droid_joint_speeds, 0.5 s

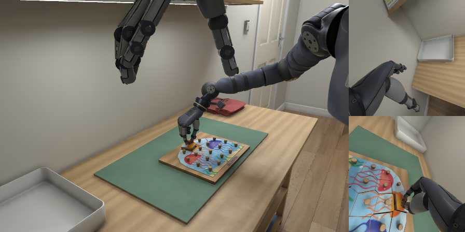R joints -31 57 17 94 82 -44 -37, 384 -503 53, 0 0 -100, 94 34 0, 1, tips 15 35 125, 16 58 126, 7 44 66, -10 41 59, -22 41 53. L joints 106 42 -74 113 76 -97 68, 507 138 483, 0 0 -100, -100 0 0, 96, tips 15 12 123, 21 -106 124, 4 -106 125, -13 -107 122, -28 -104 102. Torso joints 754. Base. Camera 549 435 543, -10 -92 -37, -99 11 -1

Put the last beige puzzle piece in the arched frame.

[0.02, -0.01, -0.03, -0.02, -0.01, 0.01, -0.01, 1.00, 0.000, 0.000, 0.000, 0.000, 0.000, 0.000, 0.000, 0.000, 0.000, 0.000, 0.000, 0.000, 0.000, 0.000, 0.000, 0.00, 0.00, 0.00, 0.00, 0.00, 0.00, 0.00, 0.00, 0.000, 0.000, 0.000, 0.000, 0.000, 0.000, 0.000, 0.000, 0.000, 0.000, 0.000, 0.000, 0.000, 0.000, 0.000, 0.000, 0.000, 0.000, 0.000]
